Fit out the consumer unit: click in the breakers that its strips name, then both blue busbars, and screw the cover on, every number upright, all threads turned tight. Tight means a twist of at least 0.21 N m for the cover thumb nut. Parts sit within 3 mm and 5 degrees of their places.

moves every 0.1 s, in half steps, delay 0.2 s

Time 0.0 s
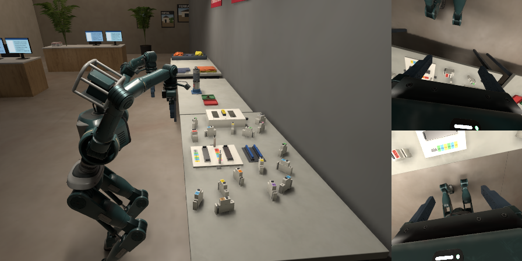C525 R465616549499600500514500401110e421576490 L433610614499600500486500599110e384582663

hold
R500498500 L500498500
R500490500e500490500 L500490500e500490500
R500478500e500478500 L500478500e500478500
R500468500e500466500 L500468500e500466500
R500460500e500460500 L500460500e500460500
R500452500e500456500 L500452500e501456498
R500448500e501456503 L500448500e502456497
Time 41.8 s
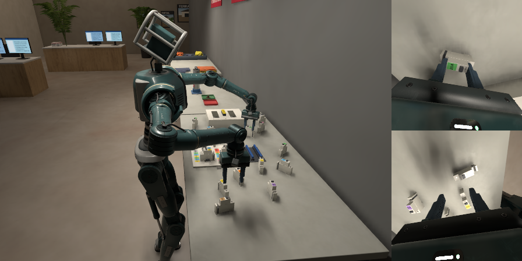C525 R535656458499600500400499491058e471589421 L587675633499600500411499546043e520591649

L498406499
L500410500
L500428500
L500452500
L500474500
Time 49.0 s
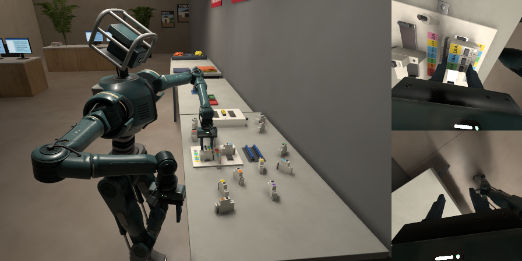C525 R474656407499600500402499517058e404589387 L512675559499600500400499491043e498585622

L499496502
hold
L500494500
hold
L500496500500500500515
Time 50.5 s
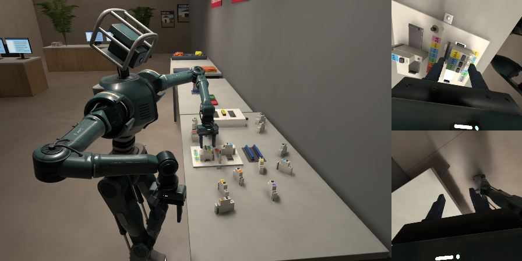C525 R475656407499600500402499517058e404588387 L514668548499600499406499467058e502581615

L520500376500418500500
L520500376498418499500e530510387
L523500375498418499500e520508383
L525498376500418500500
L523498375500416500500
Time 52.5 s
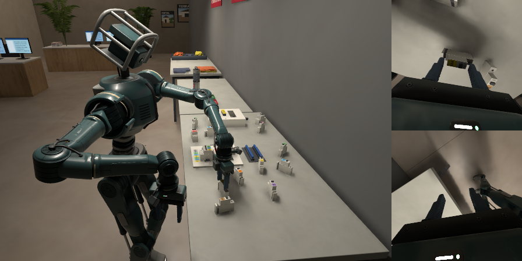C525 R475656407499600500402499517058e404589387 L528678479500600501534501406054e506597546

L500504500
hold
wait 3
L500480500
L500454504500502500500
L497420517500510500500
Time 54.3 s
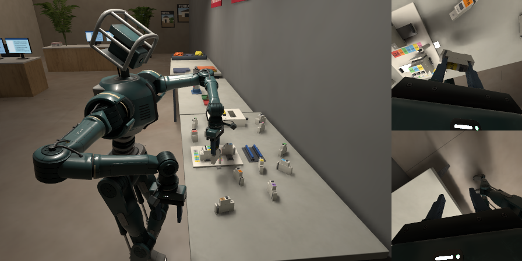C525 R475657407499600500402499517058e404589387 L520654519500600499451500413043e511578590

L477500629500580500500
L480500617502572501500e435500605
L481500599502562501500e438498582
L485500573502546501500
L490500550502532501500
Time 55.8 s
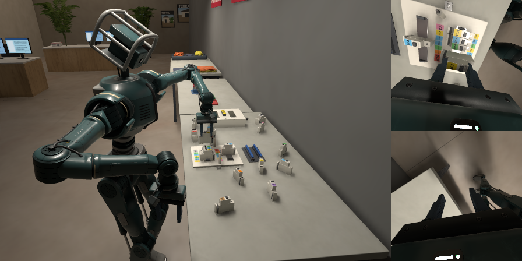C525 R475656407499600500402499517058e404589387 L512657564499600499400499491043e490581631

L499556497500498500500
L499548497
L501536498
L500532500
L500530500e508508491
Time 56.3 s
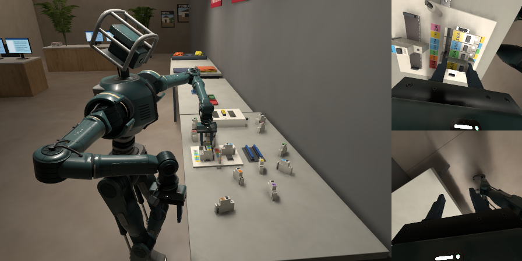C525 R475656407499600500402499517058e404589387 L511671563499600500400499491043e492586629

L500530500e508506491
L500534500
L500538500
L500534500
L499516502
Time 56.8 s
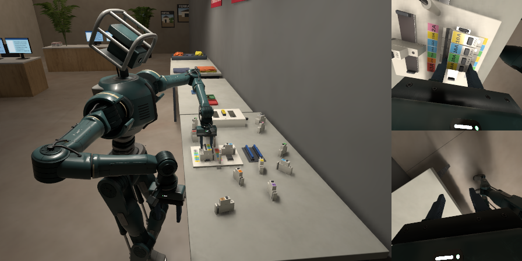C525 R474656407499600500402499517058e404589387 L511675563499600500400499491043e494587628

L499500502
L500496500
L500494500
hold
hold
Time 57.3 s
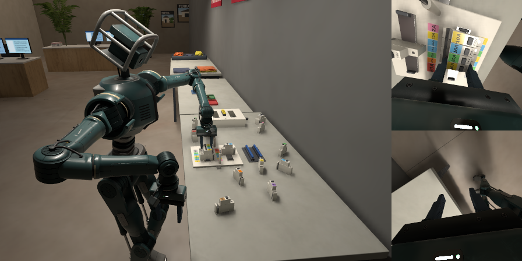C525 R475656407499600500402499517058e404589387 L511675563499600500400499491043e493588628

L500496500500500500515
hold
L500496500
hold
L499496502
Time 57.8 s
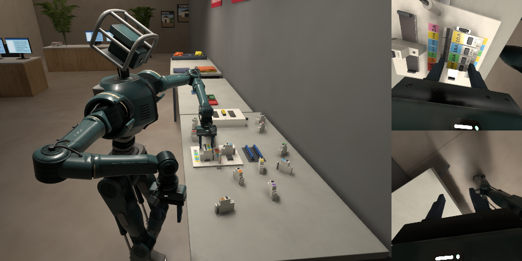C525 R475656407499600500402499517058e404589387 L511674563500600500400500491058e493587628

L500478504499496502500
L503458511499486502500
L506450532500456500500
L507456554502428501500
L508474566502410501500e448490546
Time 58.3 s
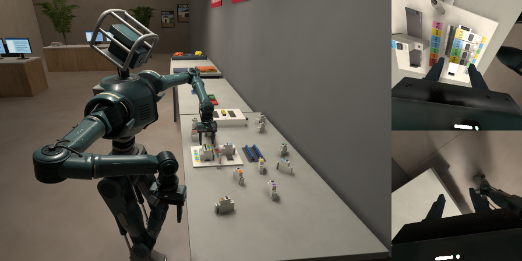C525 R475656407499600500402499517058e404589387 L512667566499600499403499476058e489585632

Re500498500 L510492572502404501500
L512500571500404500500
L511502573500402500500
L512500571500402500500
L511502573502402501500
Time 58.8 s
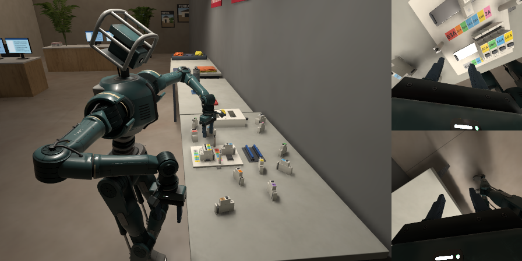C525 R475656407499600500402499517058e404589387 L515663585499600499456499410058e474586643

L510500572502402501500
L511500570502402501500
L511500570500402500500
L511500573500402500500
L511500573500402500500
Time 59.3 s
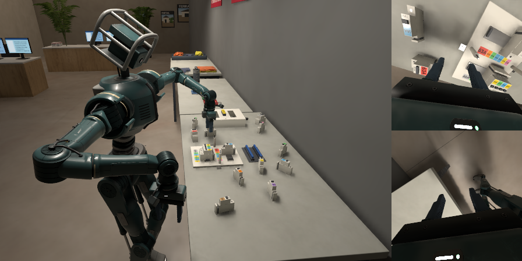C525 R475656407499600500402499517058e404589387 L518664604499600500544500410058e462588649

L512500571502402501500
L512500571502402501500
L511502570500404500500
L511504570500404500500
L510510567500410500500
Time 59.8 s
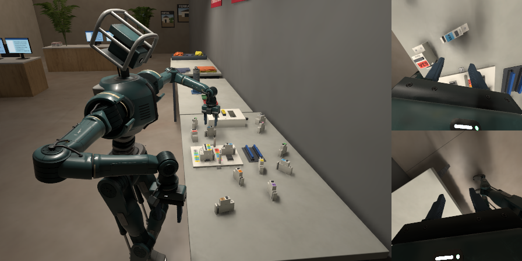C525 R475656407499600500402499517058e404589387 L520664623499600500598501479058e455589652

L507522546500436500500
L504530521500468500500
L501522506502488501500
L501510503
hold
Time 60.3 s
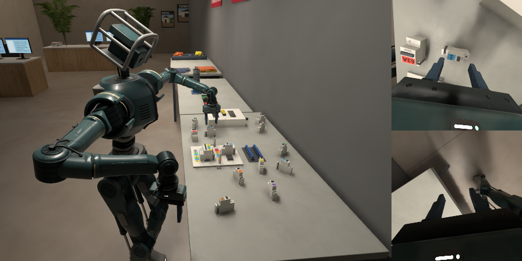C525 R475656407499600500402499517058e404589387 L522669634499600500596501528058e455589652

L500500500
hold
hold
L501500498
hold
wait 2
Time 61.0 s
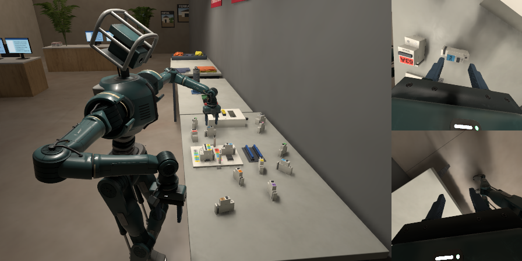C525 R475656407499600500402499517058e404589387 L522669634499600500596501528058e455589652

L495520497
L490540496501498498500
L492546497
L498540499500498500474
L500528500
L502514501500500500500
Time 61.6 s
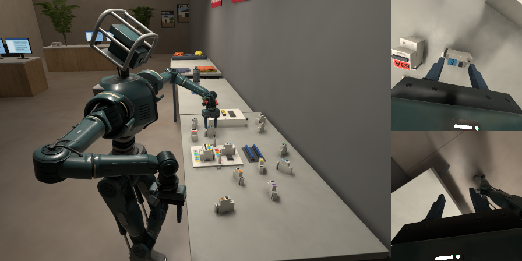C525 R475656407499600500402499517058e404589387 L521676633499600501596501529058e457590651

hold
L500502500
hold
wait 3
L500476500
L499448497501504498500
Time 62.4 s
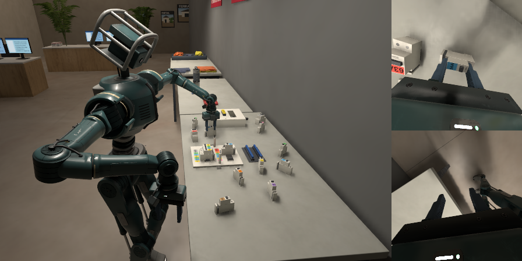C525 R475656407499600500402499517058e404589387 L521679633499600501596501529043e458590651

L498416487501520498500
L495404474500540500500
L492414455499566502500
L491436443500586500500
L491464435500596500500
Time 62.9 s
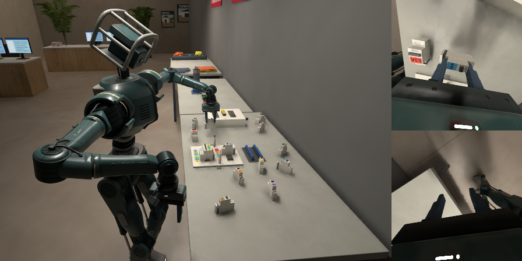C525 R475656407499600500402499517058e404589387 L520659628500600501600500500043e452588652

L490482433500600500500
L488494432499602502500
L490498433500600500500
L489500430500602500500
L489500430500602500500
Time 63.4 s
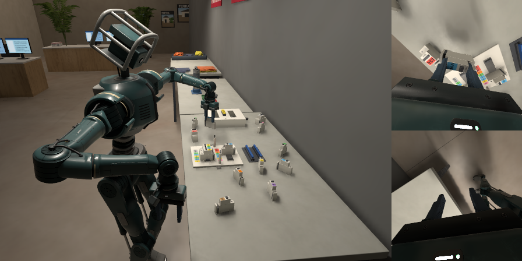C525 R475656407499600500402499517058e404589387 L518654612500600500568501427043e455588652

Re498500499 L490500433500600500500e536494487
L489500434500600500500e540492485
L490498433498600499500e541494483
L488500432499600502500e545498481
L490500433500602500500e548498476
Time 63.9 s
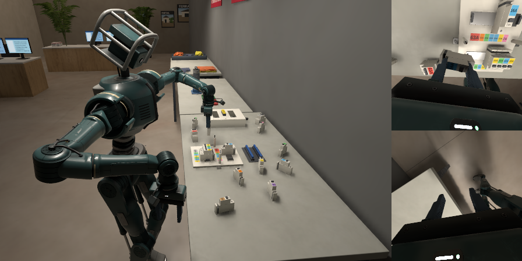C525 R475656407499600500402499517058e404589387 L515654591500600500472500404043e467587647

L490500433500602500500e550496472
L490498433498600499500e549496469
L489498434498596499500e548498468
L491500445500580500500e541498471
L494500461500558500500e531498477
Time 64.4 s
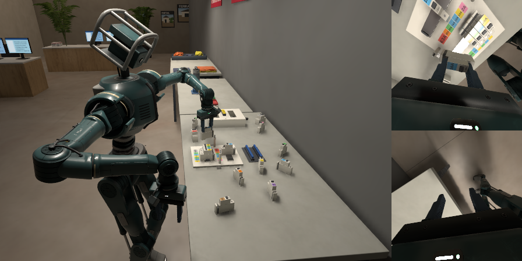C525 R475656407499600500402499517058e404589387 L512654573499600500407499464043e480587640

L496498479500534500500
hold
hold
hold
L500500500
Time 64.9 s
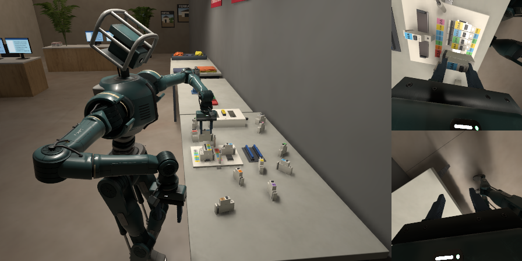C525 R475656407499600500402499517058e404589387 L511654568499600500400499492043e484586636

hold
L499500502
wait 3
L502510501500498500500
L502524501
L500542500
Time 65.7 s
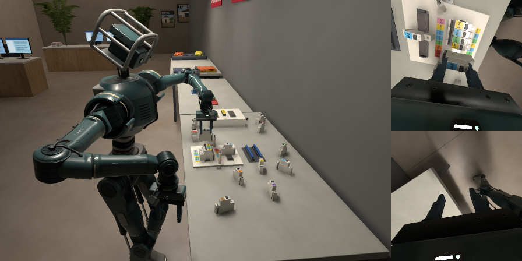C525 R475656407499600500402499517058e404589387 L511654568499600500400499492043e484587637

L501556498
L501560498
L499556497
L499546497
L499536497
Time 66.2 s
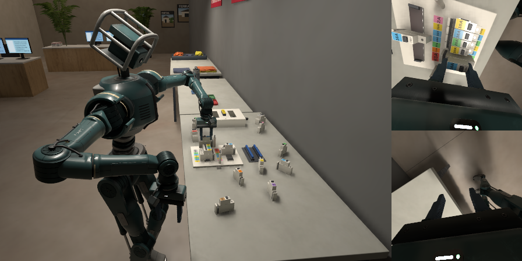C525 R475656407499600500402499517058e404589387 L511667568499600500400499491043e486592635

L500532500
L500530500e506506494
L500530500e506506494
L502534501e506508494
L501536503
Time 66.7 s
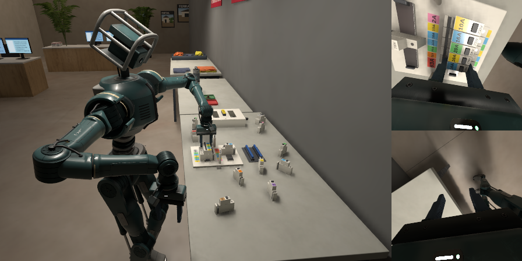C525 R475656407499600500402499517058e404589387 L511675568499600500400499491043e488594633

L501534503
L501516503
L499500502
L499494502
hold
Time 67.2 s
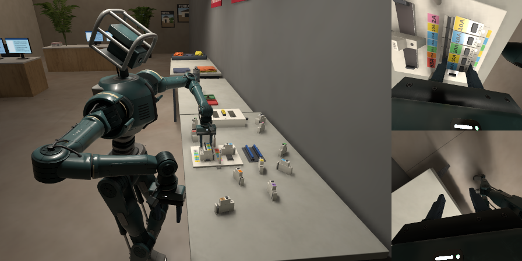C525 R475657406499600500402499517058e404589387 L511675568499600500400499491043e488594633

hold
hold
L500494500500500500515
hold
hold
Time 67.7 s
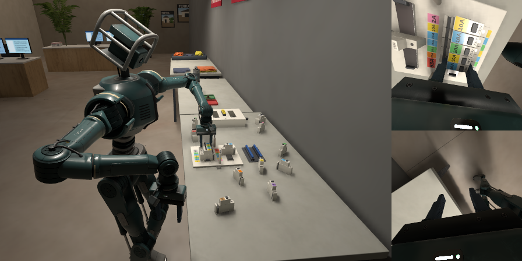C525 R475656407499600500402499517058e404589387 L511675568499600500400499491044e488594633

L500500500
L502498501
L500480507500498500500
L498460518500494500500
L492462551500484500500
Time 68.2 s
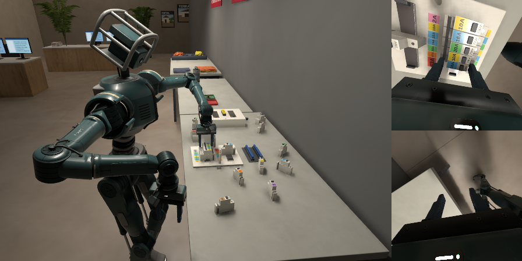C525 R475656407499600500402499517058e404589387 L511674568499600500400499491058e487593634

L485474585500472500500
L482488609500464500500
L480496619500462500500
L480500624500462500500
L479502626502460501500
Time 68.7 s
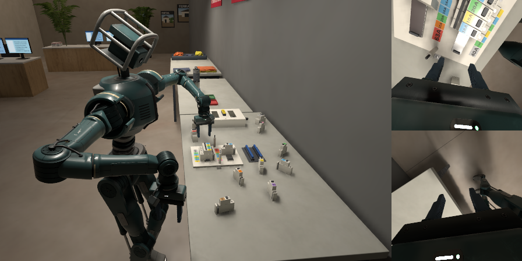C525 R475656407499600500402499517058e404589387 L507667591500600500406500465058e465590648

L479502626502460501500
L480500624500460500500
Re502500501 L481500622500462500500e416500507
L480502624502462501500e428504502
L481502622502460501500e442500499
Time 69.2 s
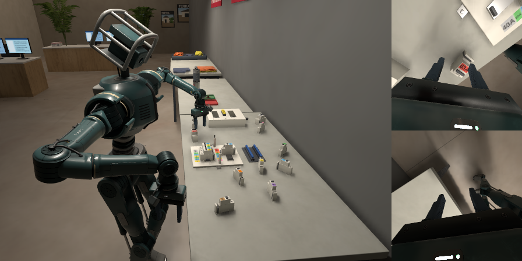C525 R475656407499600500402499517058e404589387 L502667625500600500425499434058e438588654

L481500627500460500500e453500497
L483500623500462500500e464502497
L481500622502462501500e478500498
L483500607502466501500e489502498
L485502592501470498500
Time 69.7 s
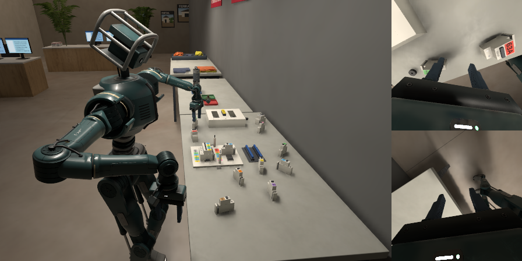C525 R475656407499600500402499517058e404589387 L496667657499600500453499412058e426589654

L490508566501478498500
L493512542502486501500
L497510520
hold
hold
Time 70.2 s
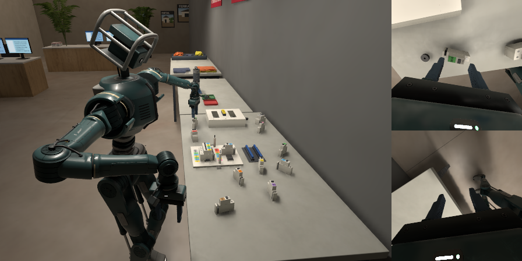C525 R475656407499600500402499517058e404589387 L493669673499600500470499405058e427589654

hold
hold
L498520499500498500500
L496538500
L497546501
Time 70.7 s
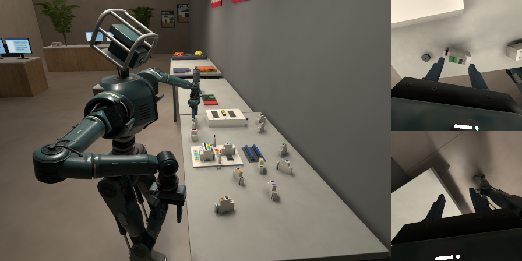C525 R475656407499600500402499517058e404589387 L493670673499600500470500405058e427589654

L499540502500500500474
L500526500
L500512500
L500504500e498508499
hold
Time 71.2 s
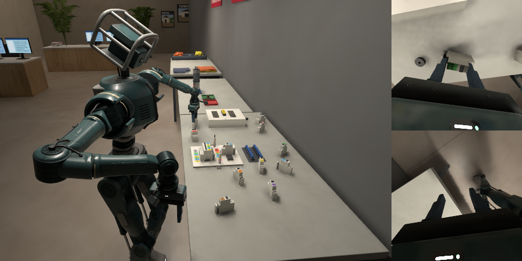C525 R475656407499600500402499517058e404589387 L493679673499600500470500405043e430589654

hold
hold
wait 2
L500478500
L498450499
L504416490500502500500
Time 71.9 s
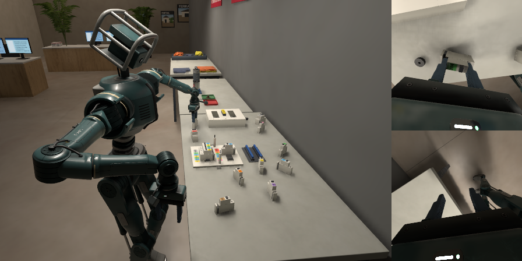C525 R475656407499600500402499517058e404589387 L493677673499600500470500405043e429590654

L511396474500508500500
L526398446500518500500e491496499
L539418418499528502500e511502502
L551452398500534500500e537502504
L558478383500538500500e553500505
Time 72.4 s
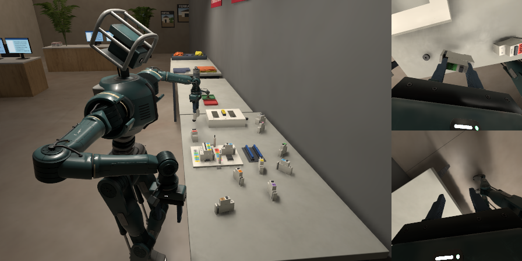C525 R475656407499600500402499517058e404589387 L498654662499600500459500409043e425588653

L559494379498540499500e566500503
L559498379497540501500
L559498379499540502500
L559500381500540500500
L560500380498540499500
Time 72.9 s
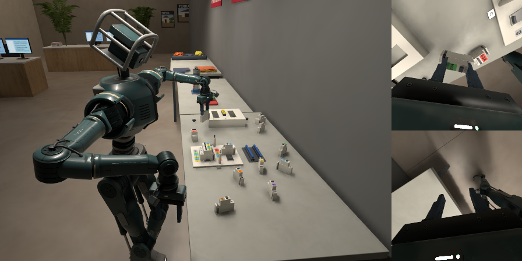C525 R475656407499600500402499517058e404589387 L514651631498600500429499430043e444588654

L557498380498540499500
L559498379498542499500e610498462
L559498381500540500500e607496453
L560498380500540500500e607496441
L556500382498538499500e600498433
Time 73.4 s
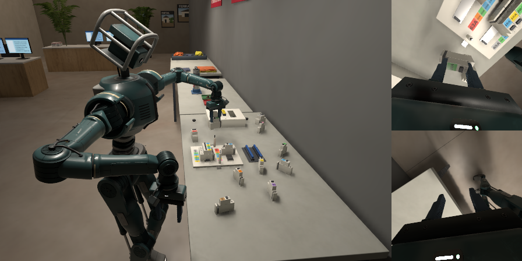C525 R475656407499600500402499517058e404589387 L530651599498600500408499461043e473588645

L552498393499536497500e584498432
L544500410499530497500e569500437
L532510437498520499500
L519520462500512500500
L507516485500506500500
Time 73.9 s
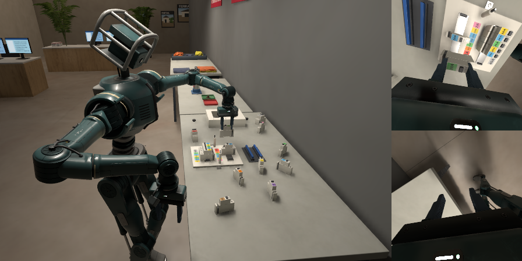C525 R475656407499600500402499517058e404589387 L542651574499600500401499488043e491588630

L502506497
hold
hold
hold
L499510502500498500500
L498524503
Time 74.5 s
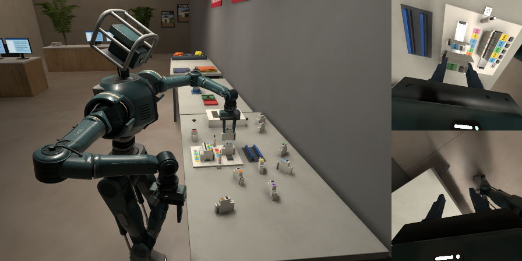C525 R475656407499600500402499517058e404589387 L544654571499600500400499492043e495589626

L499544502500498500500
L498556499
L499560497
L499558497
L499546497
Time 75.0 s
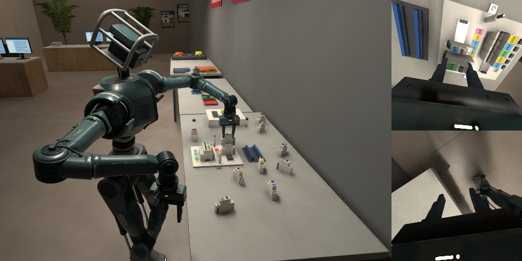C525 R475656407499600500402499517058e404589387 L543666571499600500400499491043e495593625

L501536498
L501532498
L500532500
L500530500
L499538502
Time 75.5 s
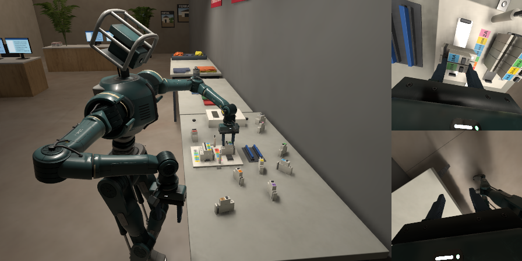C525 R475656407499600500402499517058e404589387 L543675571499600500400499491043e496597623

L499540502
L499534502
L499516502
L499500502
L499496502
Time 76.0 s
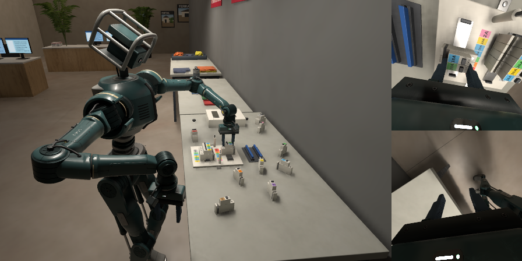C525 R474657407499600500402499517058e404589387 L543675571499600500400499491043e496598623

L499494502
hold
hold
L499496502500500500515
hold
hold
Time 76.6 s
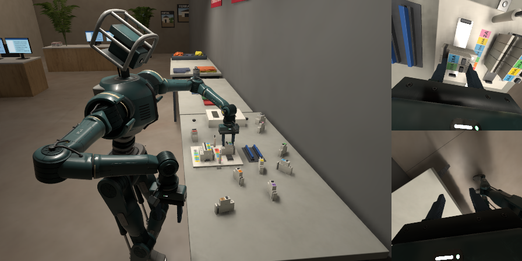C525 R475656407499600500402499517058e404589387 L543675571499600500400499491043e496598623

hold
L500488496499502502500
L501466491500506500500e503482499
L502456466500520500500e514478485
L505464430500540500500e531486458
